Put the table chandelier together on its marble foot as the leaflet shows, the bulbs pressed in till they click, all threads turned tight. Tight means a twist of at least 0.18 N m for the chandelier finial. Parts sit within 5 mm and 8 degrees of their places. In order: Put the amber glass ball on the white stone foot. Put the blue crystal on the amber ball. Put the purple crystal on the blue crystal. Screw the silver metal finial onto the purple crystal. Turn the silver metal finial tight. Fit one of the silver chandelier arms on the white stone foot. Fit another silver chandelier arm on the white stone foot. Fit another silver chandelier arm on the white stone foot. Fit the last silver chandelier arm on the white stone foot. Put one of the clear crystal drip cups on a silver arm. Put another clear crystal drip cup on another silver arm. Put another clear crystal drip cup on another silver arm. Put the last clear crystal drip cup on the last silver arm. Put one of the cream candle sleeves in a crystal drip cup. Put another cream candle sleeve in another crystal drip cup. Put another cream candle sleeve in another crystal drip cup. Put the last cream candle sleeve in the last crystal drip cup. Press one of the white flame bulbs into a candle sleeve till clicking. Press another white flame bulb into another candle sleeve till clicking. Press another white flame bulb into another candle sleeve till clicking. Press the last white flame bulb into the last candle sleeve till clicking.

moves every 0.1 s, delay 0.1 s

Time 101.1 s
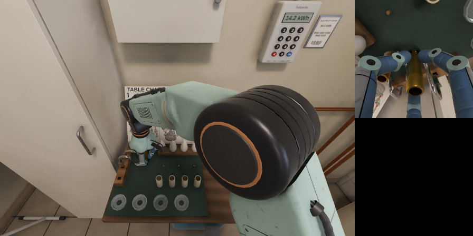C541 R475629338497600501413498451013t500487645i513508645m487508646e526532278 E500541

R533469489499513500500
R543474486499515500500
R548480483499517499500
R548484483499518499500
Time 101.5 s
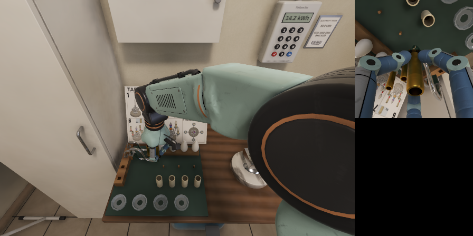C541 R493616332497600501404497473013t500487645i513508645m487508646e540521266 E500541

R547487484499519499500
R546489485499519499500
R544490485499519499500
R543492485499519499500
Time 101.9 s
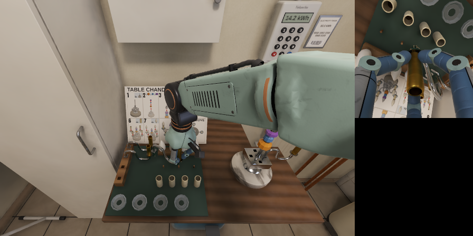C541 R513611325498600501400498501013t500487645i513508645m487508646e551514254 E500541

R542493486499519499500
R542493486499519499500
R542494486500519499500
R542494486500519499500
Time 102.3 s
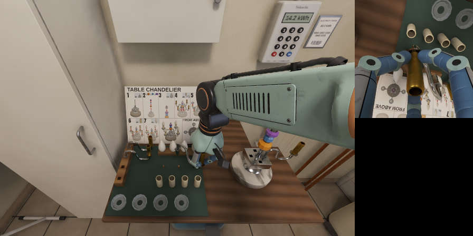C541 R531608318498600501405498530013t500487645i513508645m487508646e557511242 E500541

R542495486499519499500
R542496485499519498500
R544496485499518498500
R545496485500518499500
